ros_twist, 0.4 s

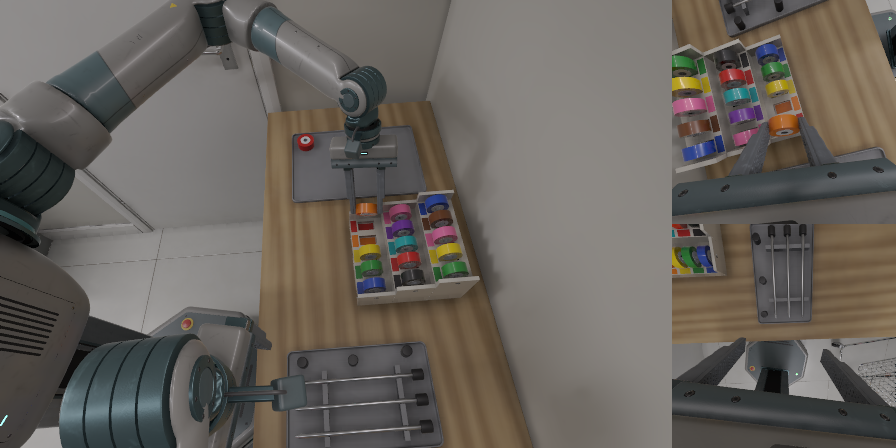R 442 -5 1061, 0 0 -100, 0 -100 0, 128. L 578 398 923, 10 -32 -94, -99 -4 -10, 49. Base. Camera 575 7 1556, -8 47 -88, 99 11 -3

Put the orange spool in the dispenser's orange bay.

right_twist: {linear: {x: 0.000, y: 0.000, z: 0.000}, angular: {x: 0.00, y: 0.00, z: 0.00}}
right_gripper: {position: 0.128}
left_twist: {linear: {x: 0.010, y: -0.061, z: -0.067}, angular: {x: -0.60, y: 0.08, z: 0.20}}
left_gripper: {position: 0.045}
cmd_vel: {linear: {x: 0.000, y: 0.000}, angular: {z: 0.000}}
